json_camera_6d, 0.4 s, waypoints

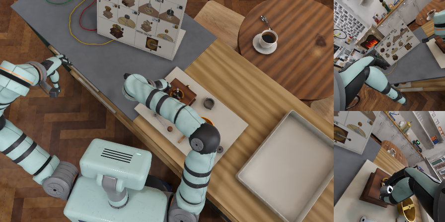R -28 -81 989, 0 30 95, 87 -47 15, 24, tips 13 19 104, 18 55 105, 3 57 106. L -331 -111 771, 0 31 95, -21 93 -30, 81, tips 13 10 103, 18 -89 104, 3 -90 105. Base. Camera 1073, 0 -30 -95
{"right": {"position": [-0.028, -0.081, 0.989], "rotation": [-0.489, -0.831, 0.266, 0.872, -0.466, 0.146], "gripper": 0.024, "thumb": [0.013, 0.019, 0.104], "index": [0.018, 0.055, 0.105], "middle": [0.003, 0.057, 0.106]}, "left": {"position": [-0.331, -0.111, 0.771], "rotation": [0.977, 0.205, -0.065, -0.215, 0.930, -0.299], "gripper": 0.081, "thumb": [0.013, 0.010, 0.103], "index": [0.018, -0.089, 0.104], "middle": [0.003, -0.090, 0.105]}, "base": [0.000, 0.000, 0.000]}

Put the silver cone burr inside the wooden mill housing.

{"right": {"position": [0.037, -0.105, 0.951], "rotation": [-0.643, -0.730, 0.230, 0.766, -0.613, 0.194], "gripper": 0.010, "thumb": [0.014, 0.035, 0.100], "index": [0.017, 0.047, 0.103], "middle": [0.004, 0.049, 0.103]}, "left": {"position": [-0.332, -0.111, 0.771], "rotation": [0.977, 0.205, -0.064, -0.215, 0.930, -0.299], "gripper": 0.081, "thumb": [0.013, 0.010, 0.103], "index": [0.018, -0.089, 0.104], "middle": [0.003, -0.090, 0.105]}, "base": [0.000, 0.000, 0.000]}
